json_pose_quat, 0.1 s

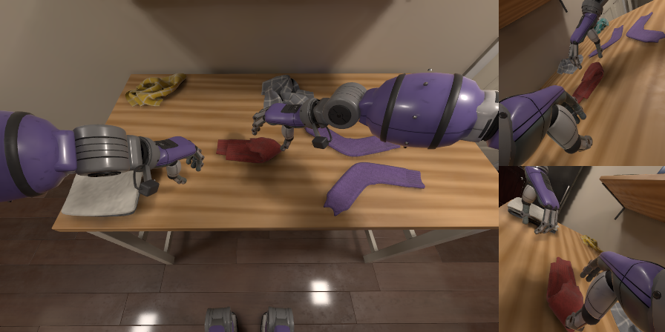R 528 -57 868, 11 18 -98, 51 83 21, 74, tips 15 2 124, 21 91 126, 4 91 125, -13 92 121. L 419 150 862, 1 -1 -100, -82 57 -1, 32, tips 15 -23 124, 21 -70 125, 4 -70 125, -13 -70 121. Base. Head 0 57. Camera 153 0 1307, 54 0 -84, 0 -100 0
{"right": {"position": [0.528, -0.057, 0.868], "rotation": [0.027, 0.272, 0.957, 0.101], "gripper": 0.074, "thumb": [0.015, 0.002, 0.124], "index": [0.021, 0.091, 0.126], "middle": [0.004, 0.091, 0.125], "ring": [-0.013, 0.092, 0.121]}, "left": {"position": [0.419, 0.150, 0.862], "rotation": [0.001, -0.461, 0.887, -0.003], "gripper": 0.032, "thumb": [0.015, -0.023, 0.124], "index": [0.021, -0.070, 0.125], "middle": [0.004, -0.070, 0.125], "ring": [-0.013, -0.070, 0.121]}, "base": [0.000, 0.000, 0.000], "head": [-0.001, 0.999]}

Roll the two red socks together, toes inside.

{"right": {"position": [0.530, -0.056, 0.861], "rotation": [0.026, 0.279, 0.956, 0.084], "ring": [-0.012, 0.091, 0.122]}, "left": {"position": [0.420, 0.150, 0.862], "thumb": [0.015, -0.024, 0.124]}}
